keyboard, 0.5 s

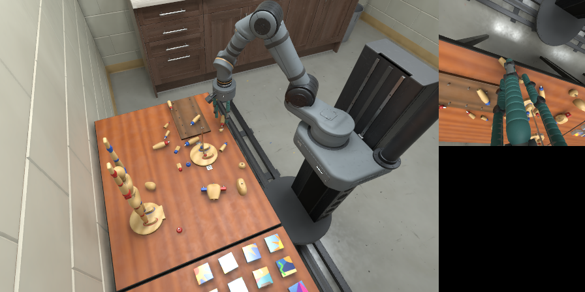R 23 867 849, 0 100 1, 100 0 -8, 51. Base. Camera 920, 0 79 61, 100 0 0

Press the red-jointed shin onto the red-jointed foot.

> d1 f32 e1
